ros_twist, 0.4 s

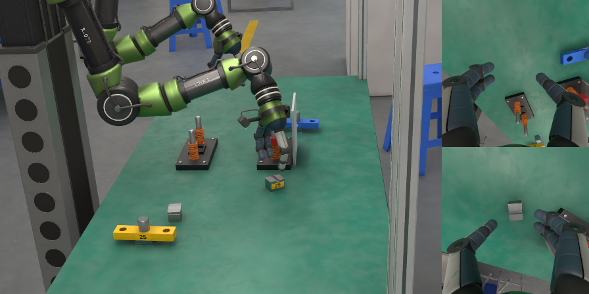R 538 -178 81, -1 0 -100, -56 83 0, 62, tips 0 -40 145, 12 39 147, -12 39 146. L 363 260 142, 0 0 -100, 91 -42 0, 70, tips 0 44 145, 12 -43 147, -12 -43 147. Base. Camera 717 -1691 794, -18 90 -40, 98 17 -7

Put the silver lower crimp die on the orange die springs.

right_twist: {linear: {x: 0.002, y: 0.000, z: -0.036}, angular: {x: 0.00, y: -0.02, z: -0.02}}
right_gripper: {position: 0.052}
right_thumb: {thumb_x: 0.000, thumb_y: 0.013, thumb_z: 0.000}
right_index: {index_x: 0.000, index_y: -0.013, index_z: 0.000}
right_middle: {middle_x: 0.000, middle_y: -0.013, middle_z: 0.000}
left_twist: {linear: {x: -0.001, y: 0.000, z: 0.000}, angular: {x: 0.00, y: 0.00, z: 0.00}}
left_gripper: {position: 0.070}
left_thumb: {thumb_x: 0.000, thumb_y: 0.000, thumb_z: 0.000}
left_index: {index_x: 0.000, index_y: 0.000, index_z: 0.000}
left_middle: {middle_x: 0.000, middle_y: 0.000, middle_z: 0.000}
cmd_vel: {linear: {x: 0.000, y: 0.000}, angular: {z: 0.000}}
